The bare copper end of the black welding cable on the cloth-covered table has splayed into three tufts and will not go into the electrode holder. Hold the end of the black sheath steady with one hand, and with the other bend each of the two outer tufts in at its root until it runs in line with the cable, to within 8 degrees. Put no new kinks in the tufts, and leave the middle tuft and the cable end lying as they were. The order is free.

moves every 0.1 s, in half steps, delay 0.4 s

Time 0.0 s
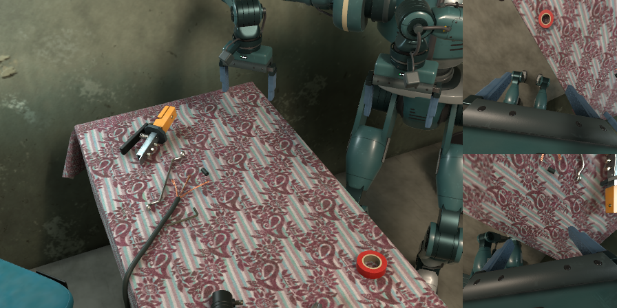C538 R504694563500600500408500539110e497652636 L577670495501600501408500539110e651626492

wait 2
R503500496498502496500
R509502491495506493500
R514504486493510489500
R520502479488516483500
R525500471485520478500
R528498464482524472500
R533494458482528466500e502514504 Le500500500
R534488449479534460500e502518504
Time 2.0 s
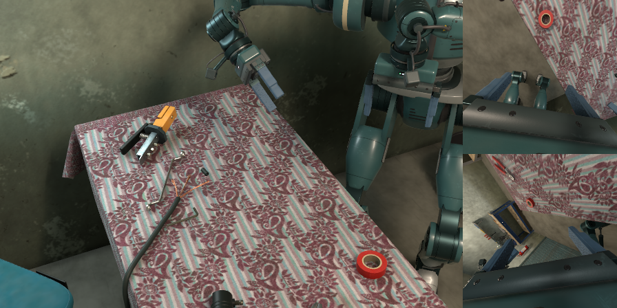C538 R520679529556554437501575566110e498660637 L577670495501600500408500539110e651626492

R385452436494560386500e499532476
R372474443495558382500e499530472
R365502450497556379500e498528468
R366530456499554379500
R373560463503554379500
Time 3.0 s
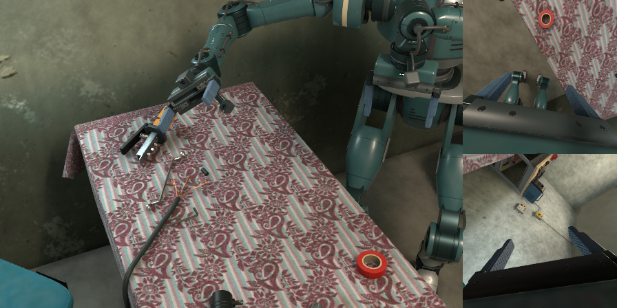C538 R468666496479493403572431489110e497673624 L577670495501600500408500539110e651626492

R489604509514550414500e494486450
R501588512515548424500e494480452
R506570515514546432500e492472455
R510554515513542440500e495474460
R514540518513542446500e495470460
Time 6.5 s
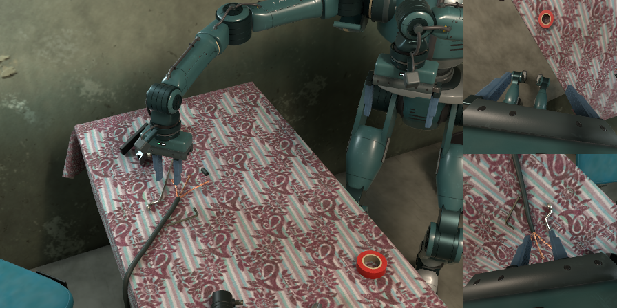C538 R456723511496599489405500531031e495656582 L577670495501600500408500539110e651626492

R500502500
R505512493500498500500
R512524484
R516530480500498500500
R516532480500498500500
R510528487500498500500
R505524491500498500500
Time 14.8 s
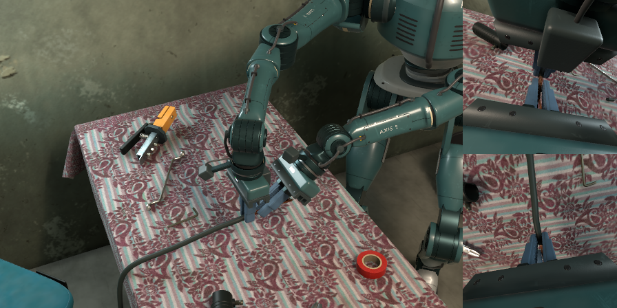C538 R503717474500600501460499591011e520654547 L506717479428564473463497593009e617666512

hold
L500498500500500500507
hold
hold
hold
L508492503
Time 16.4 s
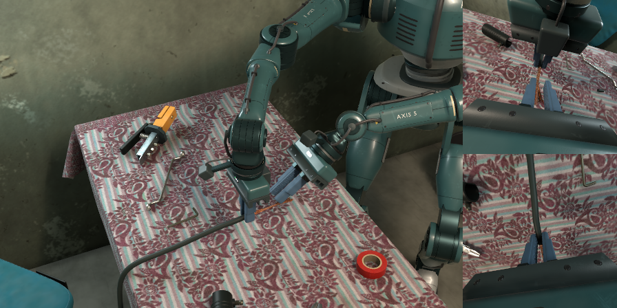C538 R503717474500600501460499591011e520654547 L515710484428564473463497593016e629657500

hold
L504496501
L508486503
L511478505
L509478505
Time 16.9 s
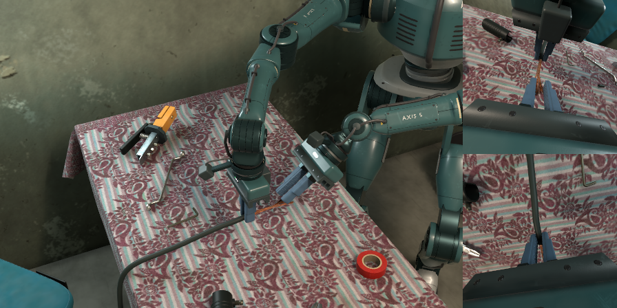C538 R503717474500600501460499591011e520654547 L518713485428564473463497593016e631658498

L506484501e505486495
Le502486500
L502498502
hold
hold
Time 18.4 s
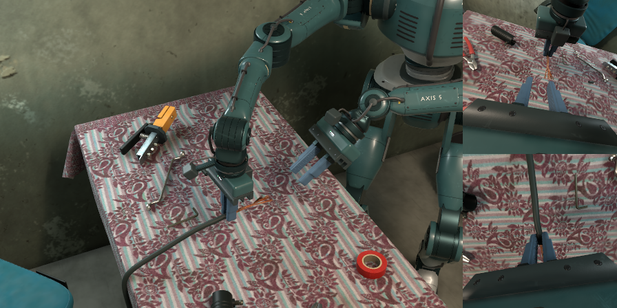C538 R491719477495600497446500584011e515654551 L528699489428564473463497593030e641649492

R449518557494462499500
R448520555492464497500
R448522553492464497500
R452522548492466499500
R459522539492472499500
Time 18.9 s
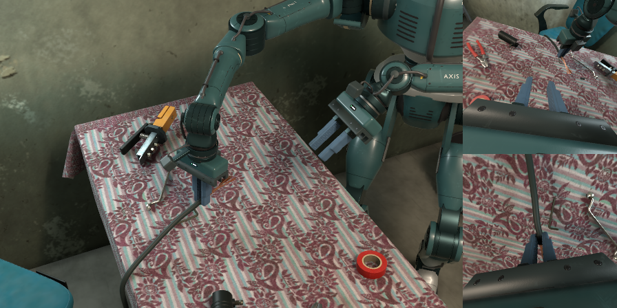C538 R476722493495600493420501561011e502655568 L537688492428564473463497593030e649643489

R471524530494482499500
R484526518496488499500
R491526507
R497528504
R500526500
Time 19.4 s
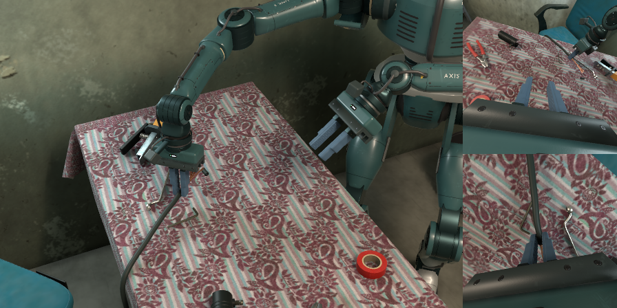C538 R463727505500599484406505533011e497659581 L537688492428564473463497593030e649643489

R502524498
R502516498
R500506500
hold
hold
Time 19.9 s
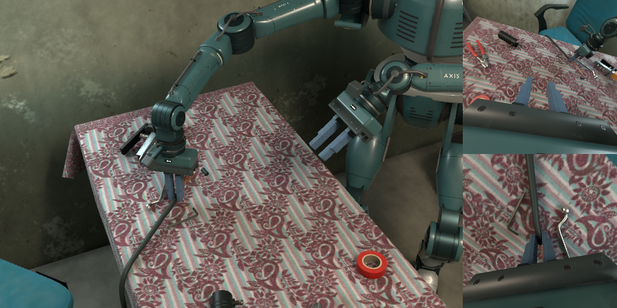C538 R460735508501598482404506528011e497663581 L537688492428564473463497593030e649643489

hold
hold
L500500498
hold
hold
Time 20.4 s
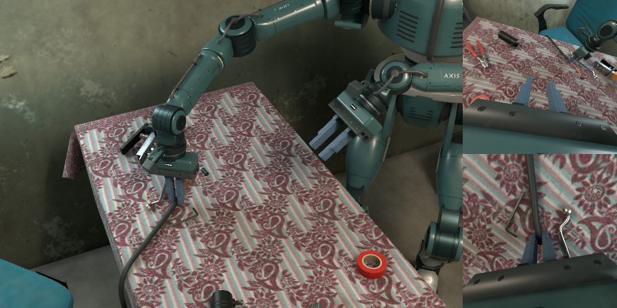C538 R460736508501598482404506528011e497664580 L537688492428564473463497593030e649643489

hold
hold
hold
R500502500500500500525
hold
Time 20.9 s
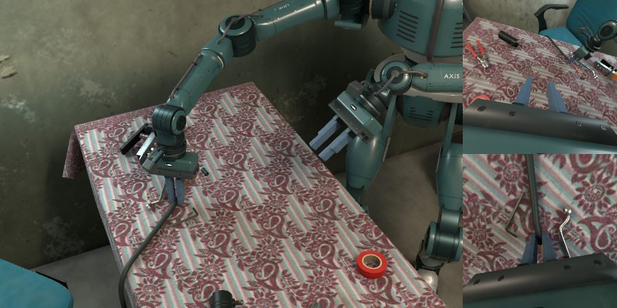C538 R460736508501598482404506528011e497664580 L537688492428564473463497593030e649643489

hold
hold
hold
hold
R498498502
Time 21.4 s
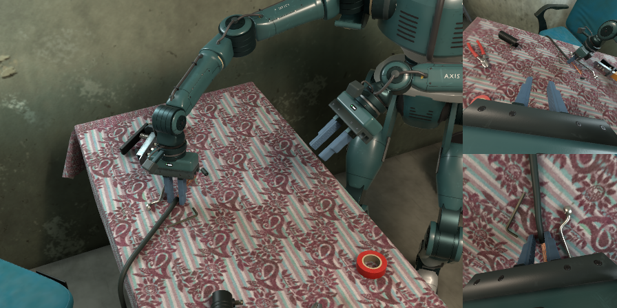C538 R461736507501598482404506528024e497664580 L537688492428564473463497593030e649643489

R498484502
R498466500
R500452500 L500500500
R502442502
R503430506
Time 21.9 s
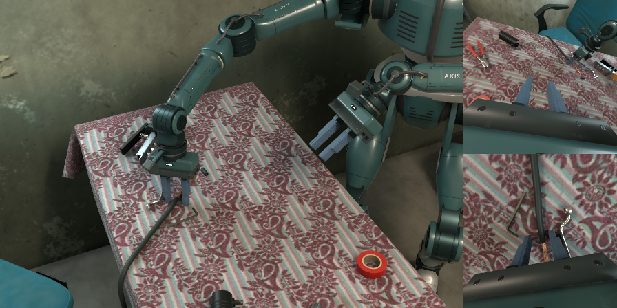C538 R460736508501598482404506528036e497663581 L537688492428564473463497593030e649643489

R503430506
R502444504
R502464502
R500484502
R500496500
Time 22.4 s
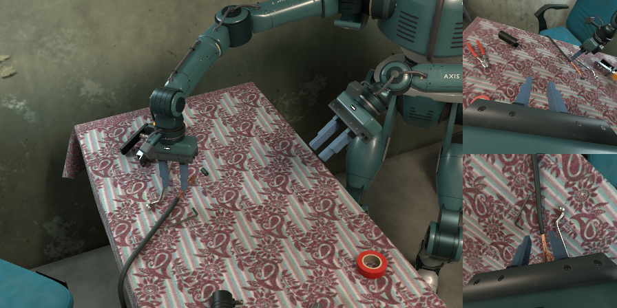C538 R461723508501598482404506528036e495658585 L537688492428564473463497593030e649643489

hold
hold
hold
hold
hold
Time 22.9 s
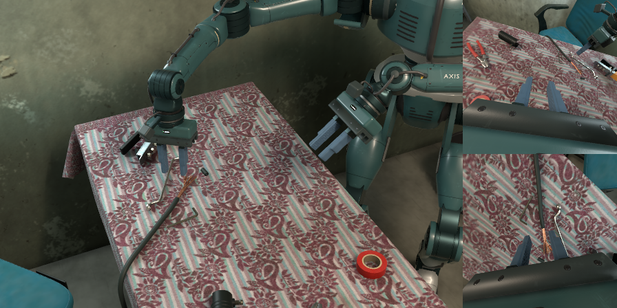C538 R461714509501598482404506528036e494655587 L537688492428564473463497593030e649643489

hold
hold
hold
hold
hold
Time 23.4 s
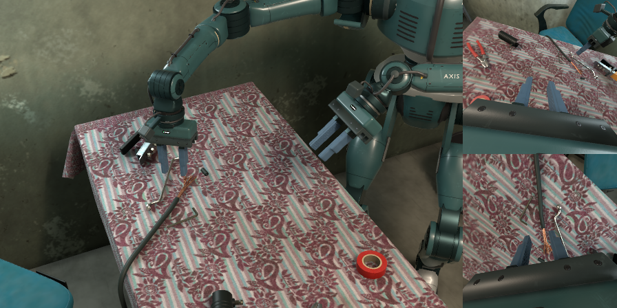C538 R461714509501598482404506528036e494655587 L537688492428564473463497593030e649643489

hold
hold
hold
hold
hold
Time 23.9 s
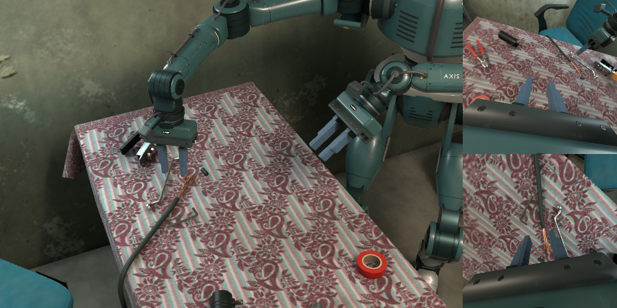C538 R461714509501598482404506528036e494655587 L537688492428564473463497593030e649643489

done
